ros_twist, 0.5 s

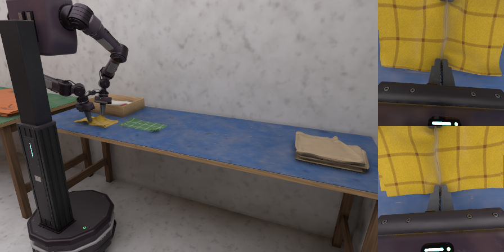R 346 -23 38, -24 0 -97, -1 100 0, 2. L 228 -24 38, 24 0 -97, 1 -100 0, 2. Base. Camera -946 -1266 576, 85 39 -35, 41 -91 0

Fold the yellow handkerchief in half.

right_twist: {linear: {x: 0.000, y: 0.002, z: 0.045}, angular: {x: 0.00, y: 0.00, z: 0.00}}
right_gripper: {position: 0.004}
left_twist: {linear: {x: 0.000, y: -0.001, z: 0.044}, angular: {x: 0.00, y: 0.00, z: 0.00}}
left_gripper: {position: 0.005}
cmd_vel: {linear: {x: 0.000, y: 0.000}, angular: {z: 0.000}}
